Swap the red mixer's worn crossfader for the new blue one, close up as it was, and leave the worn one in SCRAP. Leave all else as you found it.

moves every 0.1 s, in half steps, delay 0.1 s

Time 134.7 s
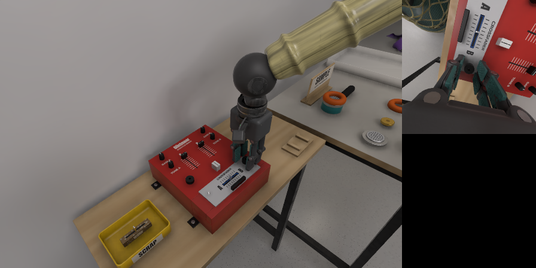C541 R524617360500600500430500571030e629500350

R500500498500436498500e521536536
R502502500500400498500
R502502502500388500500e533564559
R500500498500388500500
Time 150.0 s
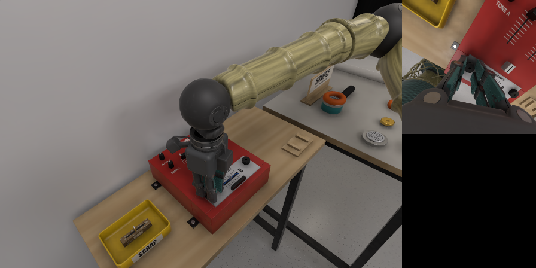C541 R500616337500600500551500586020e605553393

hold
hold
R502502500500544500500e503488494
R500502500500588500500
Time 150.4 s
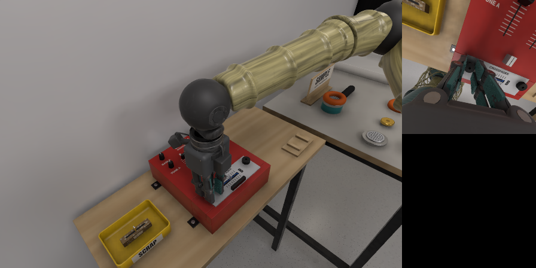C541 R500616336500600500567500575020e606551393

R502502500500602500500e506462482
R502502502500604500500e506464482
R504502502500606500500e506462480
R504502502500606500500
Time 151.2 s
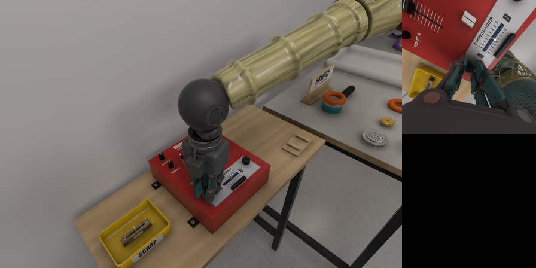C541 R498616336499600499578501438020e607535384

R510502501500610496500e497448464
R510502499500610496500e498446462
R510502497500610496500e496446459
R510502497498610496500e494444455
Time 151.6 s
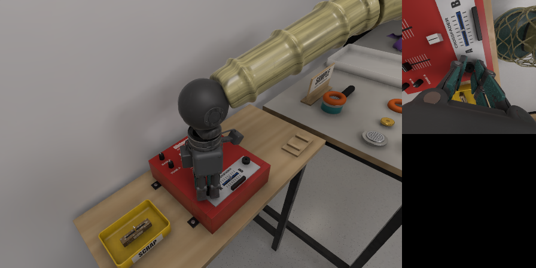C541 R498616337498600500517500402020e607524377

R511502495498610496500e492442453
R511502495498612498500e489440447
R511502493498614498500e487438441
R509502493498616498500e482438434
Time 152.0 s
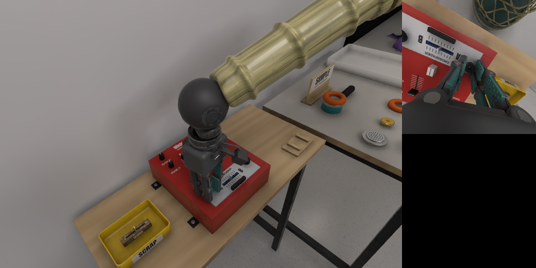C541 R498616337499600501439500421020e606511366

R507502491498616498500e479436428
R505502490498616498500e475436421
R505502490498614498500e470438415
R503502492498614500500e466440410
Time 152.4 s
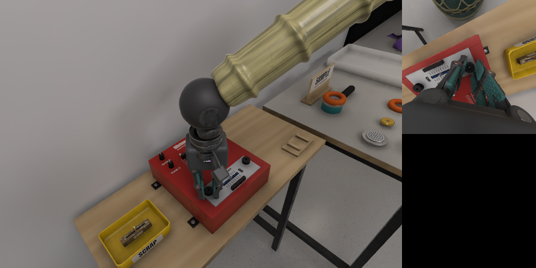C541 R499616337499600501400499507020e602498351

R501500492498608500500e464446412
R499500494498568500500e475468441
R499500494500524500500
hold
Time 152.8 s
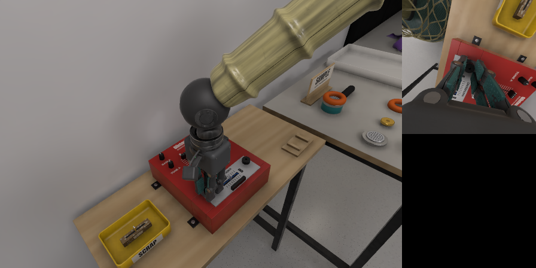C541 R499617337500600500429500571020e596487334

hold
R500500498500500500500
hold
hold
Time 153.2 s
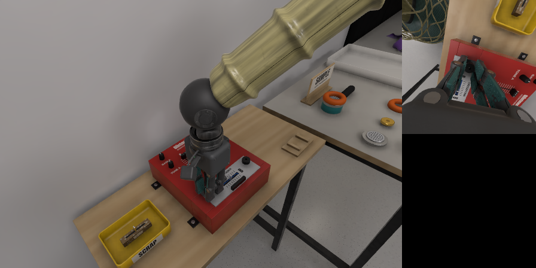C541 R499617337500600500431500572020e596487333

hold
R500500500500500500500
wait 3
R500500500500500500510
hold
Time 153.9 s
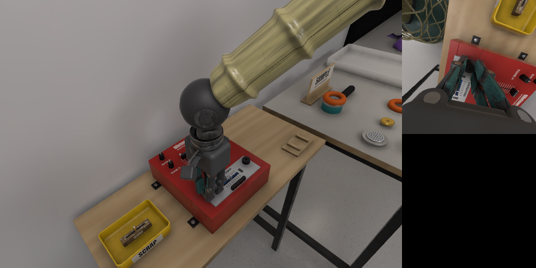C541 R499617337500600501431500572020e596486333

hold
hold
hold
R498500498498468500500
R499500494498418500500e527542573
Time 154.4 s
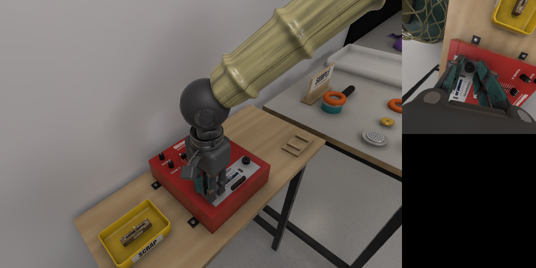C541 R499617337500600501431500572030e596486333

R498502496500390498500e533558596
R500502498500384498500
R498500498500382500500e526566587
R498500500500382500500
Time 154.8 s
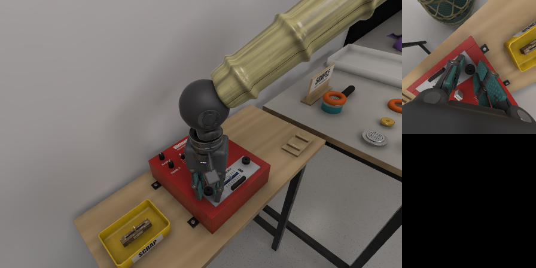C541 R499617336500600500400500508030e602497350

R502502500498384498500e517566574
R500500498500386498500e514568568
R498500500500388500500
R500500500500388500500e507560553
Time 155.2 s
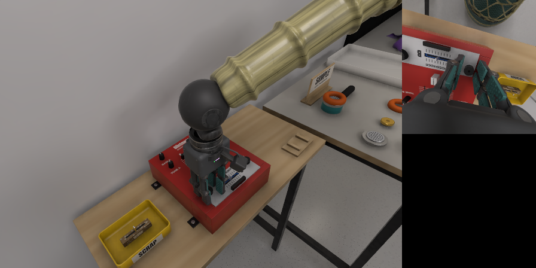C541 R499616336500600500431500428030e606512366

R500500498500388500500
R500502498498390498500e502556544
R500500498500394498500
R498500500500394500500e501552536
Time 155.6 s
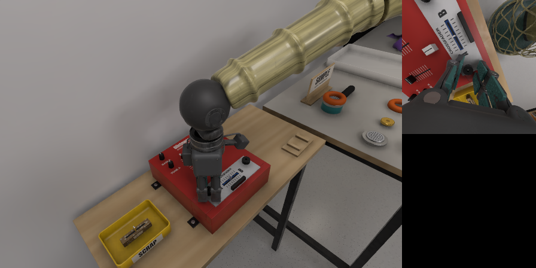C541 R499616336500600500498500400030e607524377

R500500498500392500500
R500502500500392500500e499552532
R500500498500394498500
R500500500500394498500e496546526
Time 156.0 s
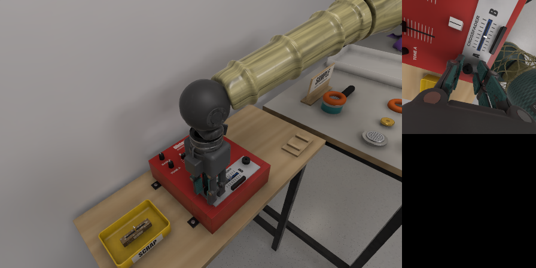C541 R500616336500600500578500438030e607535384

R498500500498394500500
R500500500498394500500e498546524
R500500500500392500500
R500500498500392500500e494542520
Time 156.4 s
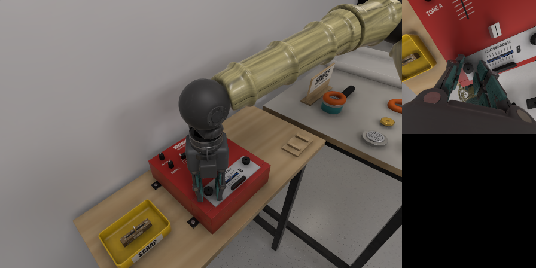C541 R500616337500600500600500503030e606545390

R500500498500392500500
R500500500500406500479e495536516
R500500500500448500500
R498500498500484500500
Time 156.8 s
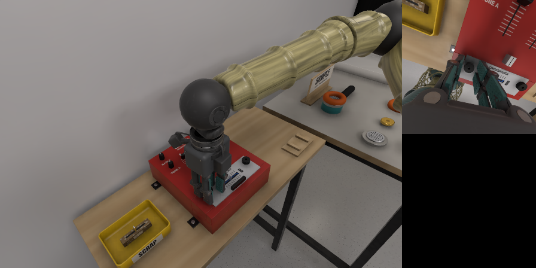C541 R500616337500600500561500579028e606553393

hold
R498500498500514500500
R498500498500554500500e503482492
R500500500500592500500
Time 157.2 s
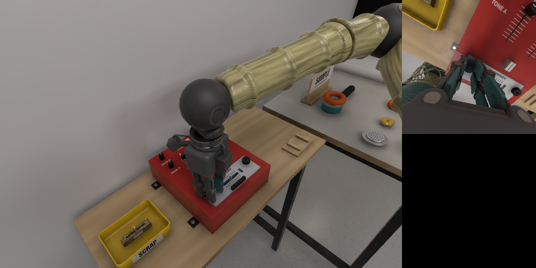C541 R500616337500600500556500583020e605553394

R500500500500606500500e506460482
R500500500500608500500
R502500500500608500500e504458478
R502502500500608498500e504460478
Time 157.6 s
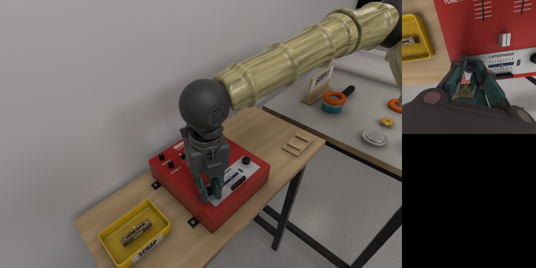C541 R499616336499600500598501520020e606545390

R504502500500608498500e502458476
R504502500500608498500e502454474
R506502501500608498500e501452472
R506502501500608498500e501452470
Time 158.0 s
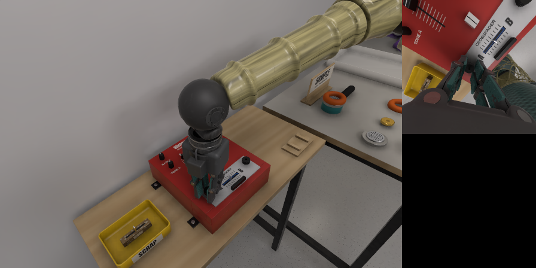C541 R499616336499600500582501443019e607536385

R506502499500608498500e499452468
R506502499500610498500
R506502499500610498500e498448462
R506502497500610498500
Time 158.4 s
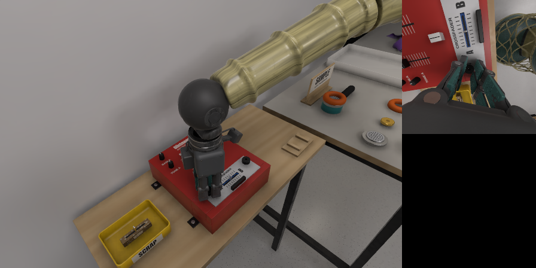C541 R499616337499600500525500403019e607525378

R506502497498612498500e494444455
R504502496498612498500e491444451
R504502496500612498500e489440445
R504502496500616498500
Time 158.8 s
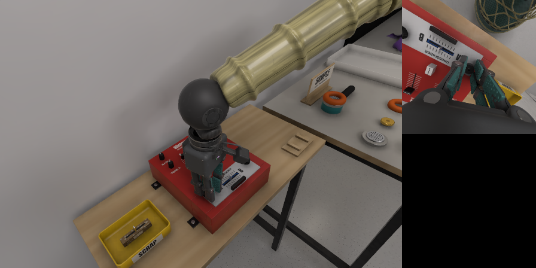C541 R499616337499600500436500423018e606513368

R504502496500618500500e482434430
R504502496500618500500
R504502496498618500500e474436417
R502502496500620498500e470438413
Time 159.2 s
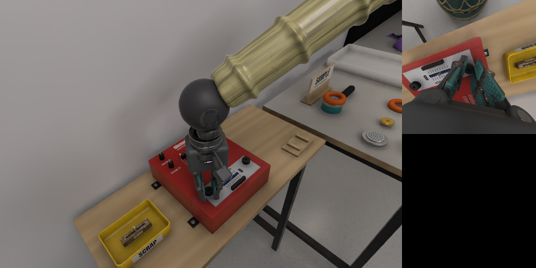C541 R499617336499600500400499499018e603499353

R502500498500616498500
R502500498500578500500
R502500498500532498500e488484473
hold
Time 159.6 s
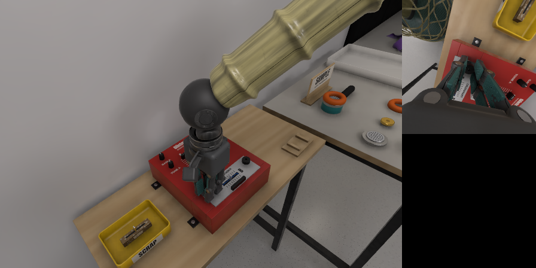C541 R499617336499600500428500569018e597488336

hold
R500500498500500500500
hold
hold
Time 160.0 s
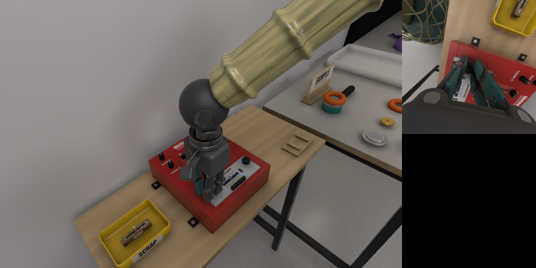C541 R499617336500600500431500572018e596488335

hold
R500500500
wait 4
R500500500500500500512
hold
hold
hold
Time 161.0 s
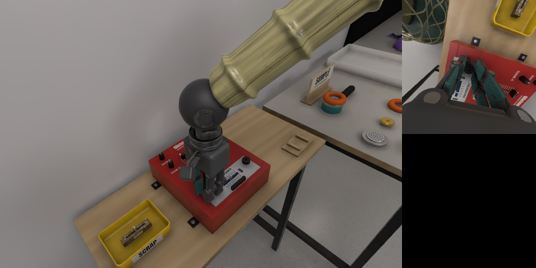C541 R499617336500600500431500572030e596488335

R500500498500476500500
R500500498500430498500e523534558
R502502498500396498500e532556587
R502502500500384500500
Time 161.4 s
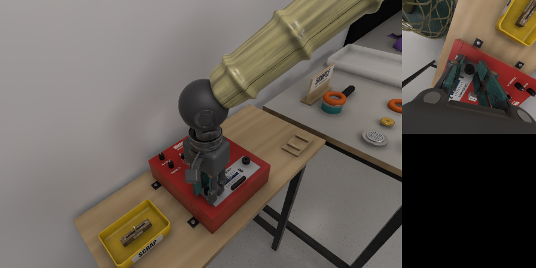C541 R499617336500600500415500553030e598491341

R500500498500382500500e526564587
R498500498500382498500
R498502500498384498500e515568574
R500500500498386500500
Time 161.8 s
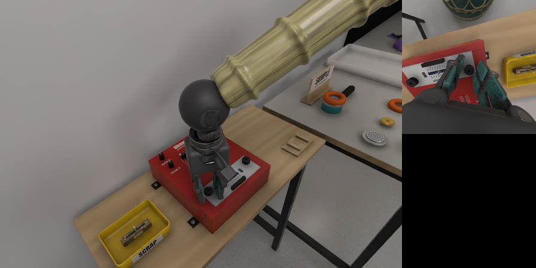C541 R499617336500600500405500468030e604504359

R500500500500388500500e513564559
R500500498500388500500
R498502498500388500500e503558549
R500500498500390500500
